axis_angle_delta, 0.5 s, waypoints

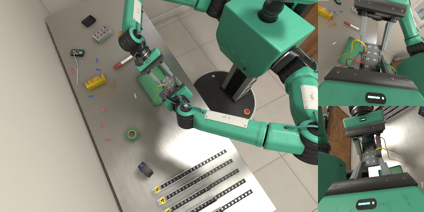R 542 -60 241, -26 71 -65, 90 -8 -43, 50. L 533 -29 219, -29 -84 -46, -90 7 43, 53. Base. Camera 782 293 988, -18 -33 -93, -82 57 -4

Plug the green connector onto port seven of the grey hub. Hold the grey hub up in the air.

right position: 0.0 0.0 0.1; rotation: 0.78 -0.62 -0.05 0.2; gripper: 4.0
left position: 0.0 0.1 0.0; rotation: -0.83 -0.53 0.18 0.5; gripper: 4.0
base: 0.0 0.0 0.0
